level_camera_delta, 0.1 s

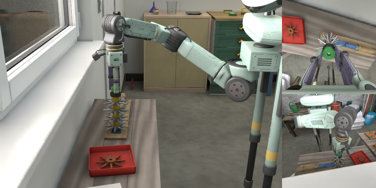R -101 440 1272, 0 100 0, -22 0 98, 34. Base. Camera 644, 0 35 94, 100 0 0

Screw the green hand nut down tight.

R501500500500555500494 B500500500
